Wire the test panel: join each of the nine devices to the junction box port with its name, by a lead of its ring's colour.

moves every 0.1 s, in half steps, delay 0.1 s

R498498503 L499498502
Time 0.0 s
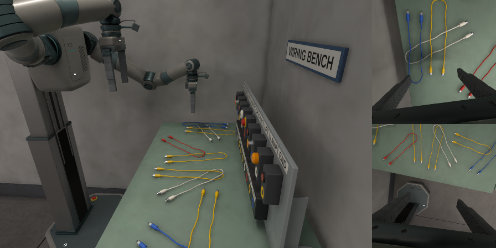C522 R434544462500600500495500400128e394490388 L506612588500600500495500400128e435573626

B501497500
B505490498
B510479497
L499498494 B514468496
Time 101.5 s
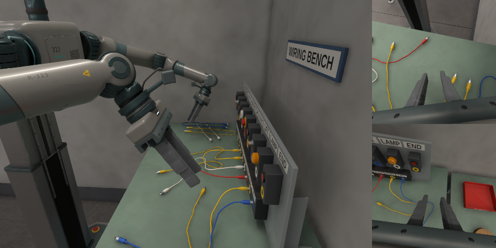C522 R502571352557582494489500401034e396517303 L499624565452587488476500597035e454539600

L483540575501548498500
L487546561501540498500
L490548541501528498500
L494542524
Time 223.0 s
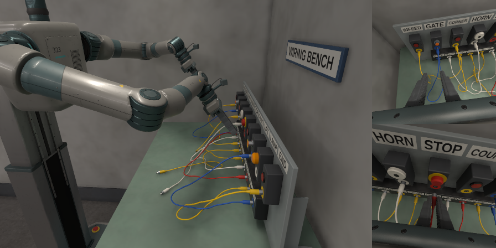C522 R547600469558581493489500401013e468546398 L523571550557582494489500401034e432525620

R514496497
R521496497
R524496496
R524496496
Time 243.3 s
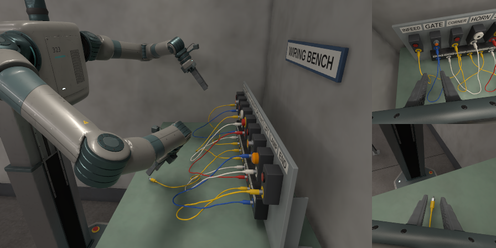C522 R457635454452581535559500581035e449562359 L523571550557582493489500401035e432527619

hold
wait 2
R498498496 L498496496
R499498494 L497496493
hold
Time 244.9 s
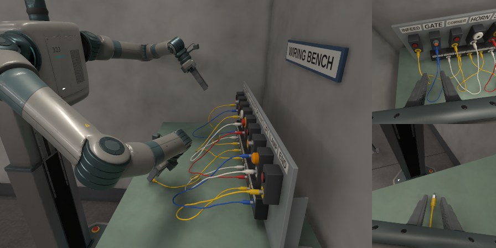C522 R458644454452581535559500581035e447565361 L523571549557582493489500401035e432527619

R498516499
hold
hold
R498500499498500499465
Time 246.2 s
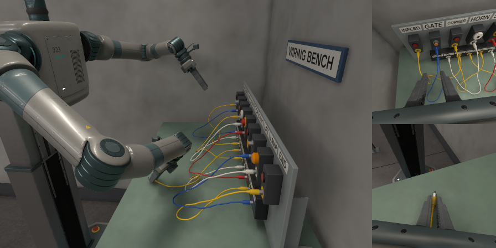C522 R458644454453581535559500581013e448565361 L523571549557582493489500401035e432527619

R506430502500524500500
R509432501500536500500
R513434502502544501500
R518436502502546501500e482472450
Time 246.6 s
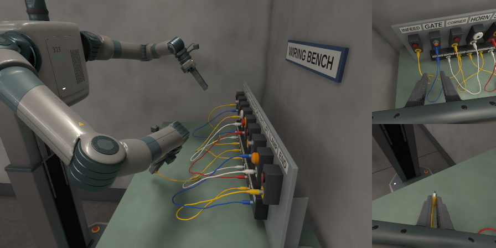C522 R460632455460581542573500569013e446560353 L523571549557582493489500401035e432527619

R519436503502546501500
R524438504500546500500
R525440502500548500500
R531440501500548500500
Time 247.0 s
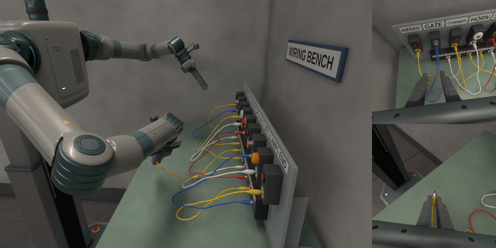C522 R464622455473581552589500546013e443555345 L523571549557582493489500401035e432527619

R533442500503546499500
R537444498502546501500
R539446499500546500500
R542446498500548500500
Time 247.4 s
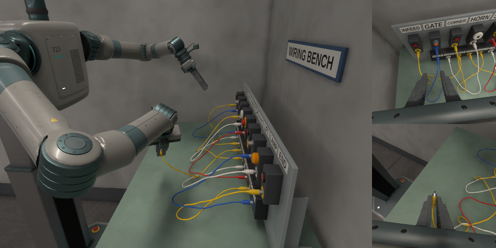C522 R470612455489581558598500519013e441552340 L523571549557582493489500401035e432527619

R544450498500548500500
R550452497501548498500
R551454495501546498500
R554456494500546500500
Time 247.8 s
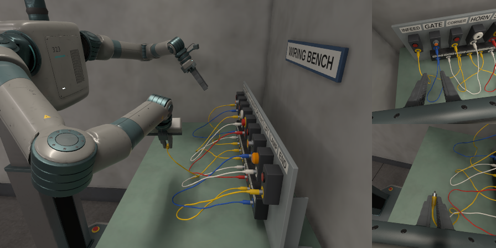C522 R479604455505581558600500491013e440549338 L523571549557582493489500401035e432527619

R557460494500546500500
R558464495500548500500
R559466493501548498500
R560468492500548500500e517494514
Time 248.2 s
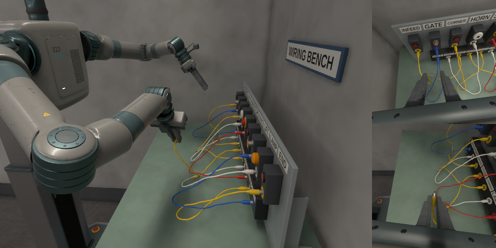C522 R489598454521581555593500464013e442548339 L523571549557582493489500401035e432527619

R561472490500548500500
R564476489500548500500
R564480489498546499500
R564482489499546497500
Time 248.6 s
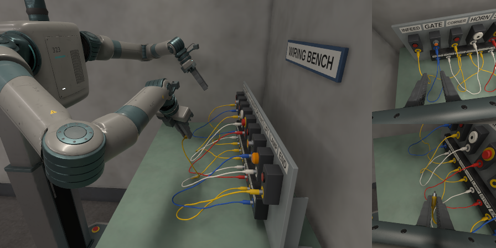C522 R500594453535581547579501439013e445548343 L523571549557582493489500401035e432527619

R564484489499546497500
R565488488501548498500
R565490488500548500500
R565494488500548500500
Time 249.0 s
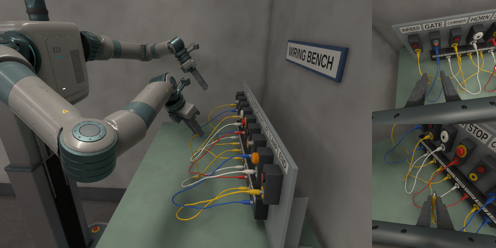C522 R512592451547581535559500420013e449550349 L523571549557582493489500401035e432527619

R564496487498548499500
R564500487498548499500
R562502485498548499500
R562506485501546498500
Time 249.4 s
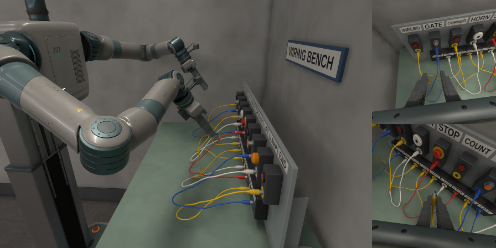C522 R524592449555581520534500406013e454552359 L523571549557582493489500401035e432527619

R560510484501546498500e527506558
R560514484499546497500
R558514485498546499500
R555520485498544499500
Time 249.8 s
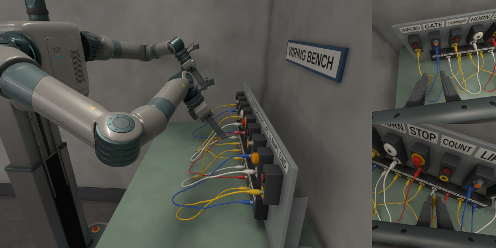C522 R534594447558581504507500400013e458553368 L523571549557582493489500401035e432527619

R552522486500540500500
R546524487501526498500
R540522490
R523514494
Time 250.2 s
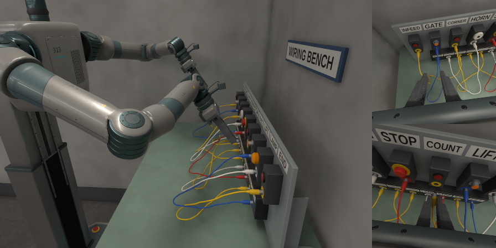C522 R543599445558581494489500401013e460555377 L523571549557582493489500401035e432527619

R509506497
R501500498500500500500
hold
hold
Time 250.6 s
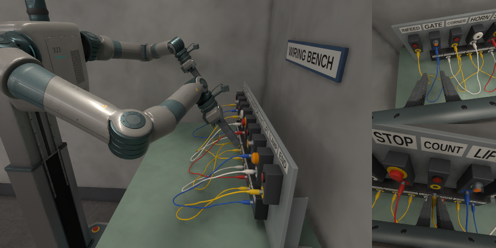C522 R545600445558581494489500401013e461555377 L523571549557582493489500401035e432527619

hold
R507496497
R515496495
R522496495
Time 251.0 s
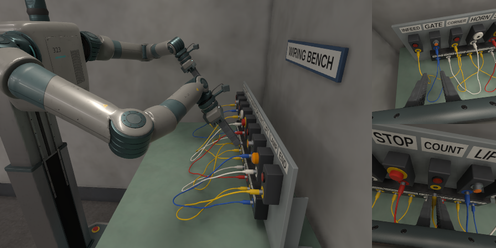C522 R546600445558581494489500401013e461555378 L523571549557582493489500401035e432527619

R523496494
R524496496
R525496495e508486513
R528498494
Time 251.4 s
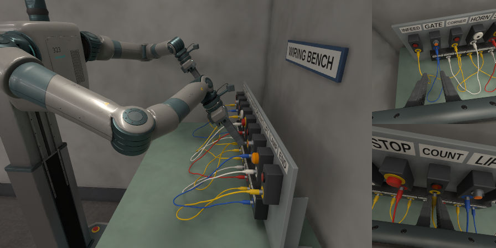C522 R550599445557582494489500401013e462553379 L523570549557582493489500401035e432527619

R529498495
R525498495
hold
hold
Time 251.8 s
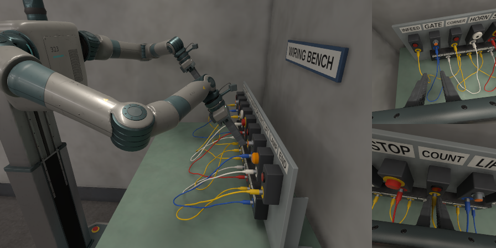C522 R550599445556583494489500401013e463552381 L522570549557582493489500401035e432527619

hold
hold
hold
R509498497
R497498498
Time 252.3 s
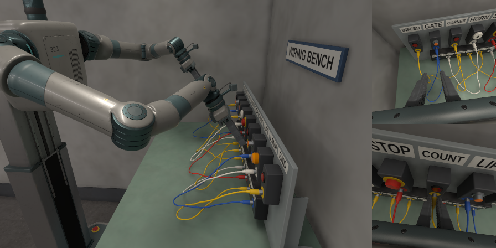C522 R550599445556583494489500401013e463552381 L523570549557582493489500401035e432527619

R494498498
R494498498500500493500
hold
hold
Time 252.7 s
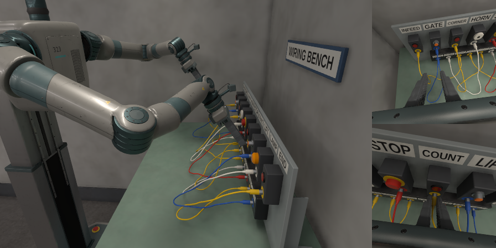C522 R550600445558581494489500401013e462553379 L524571549557582493489500401035e432527619

hold
hold
R497496498500500500522
hold
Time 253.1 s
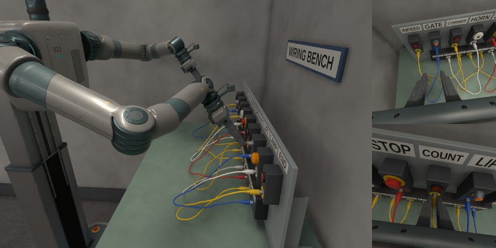C522 R550600445559581494489500401033e462553379 L524571549557582493489500401035e432527619

R497496498
hold
R487486491
R469466482
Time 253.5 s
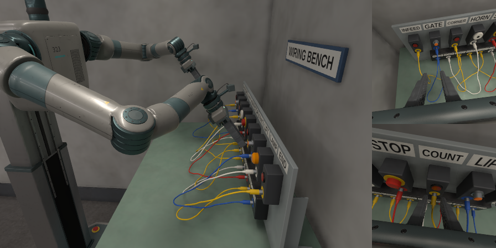C522 R550599444558581493489500401035e462553379 L523571549557582493489500401035e432527619

R448446459
R434438433e480480420
R427442410e471478402
R428448394
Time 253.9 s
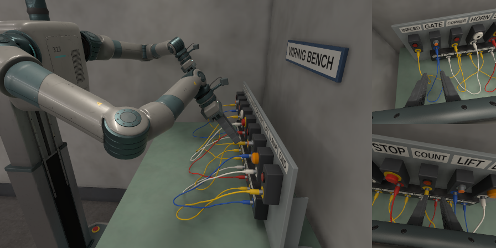C522 R540590435559581494489500401035e458550366 L523571549557582493489500401035e432527619

R431454386501500503500
R434458381
R435462379
R436466378e430474395
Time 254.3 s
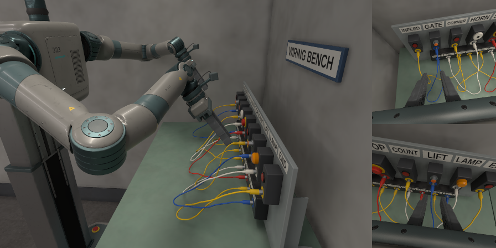C522 R529583416558581494489500401035e449548347 L523571549557582493489500401035e432527619

R439468377e424470396
R440472375e418468399
R440472375e412468404
R441474374
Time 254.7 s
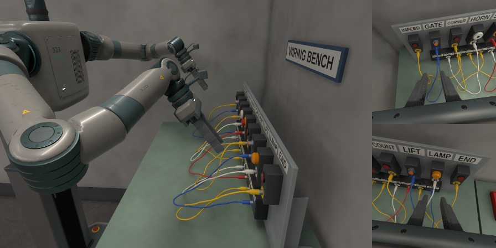C522 R519578394558581494489500401035e435542329 L523571549557582493489500401035e432527619

R443474375499500502500
R444476373
R446478374
R446478374501502503500
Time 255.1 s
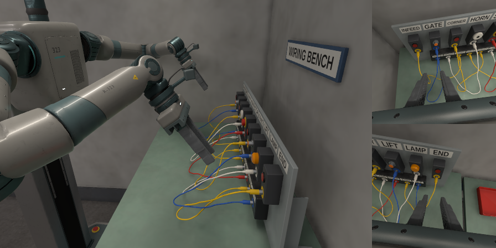C522 R510574373558581494489500401035e416536314 L523571549557582493489500401035e432527619

R449480381
R455482392
R466486421500500500500e425466468
R480492454e459476483
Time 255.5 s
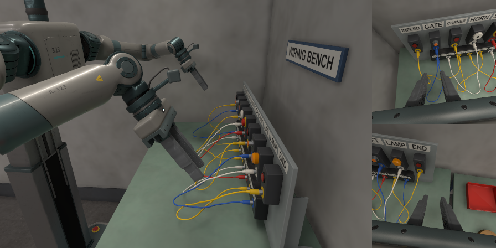C522 R502571354557582494489500401035e399530306 L523570549557582493489500401035e432527619

hold
hold
hold
hold
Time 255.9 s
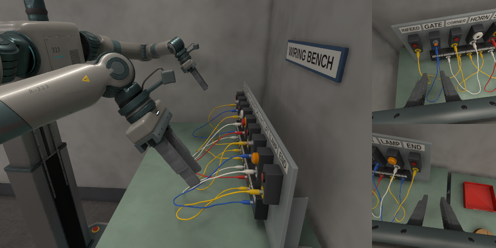C522 R502570352557582494489500401035e396528305 L523571549557582493489500401035e432527619

hold
hold
hold
R496500502
hold
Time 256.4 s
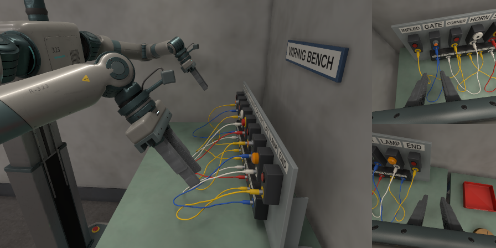C522 R501570352557582494489500401035e396528305 L523570549557582493489500401035e432527619

hold
hold
hold
hold
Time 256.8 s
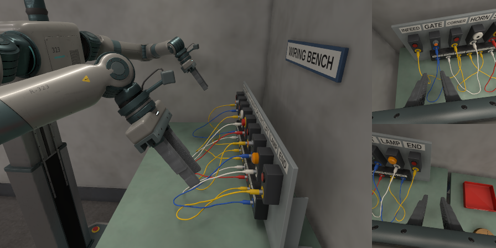C522 R501571352557582494489500401035e396528305 L523571549557582493489500401035e432527619

hold
hold
hold
hold
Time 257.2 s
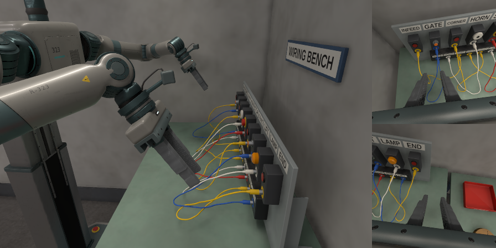C522 R501571352557582494489500401035e396528305 L523571549557582493489500401035e432527619

done
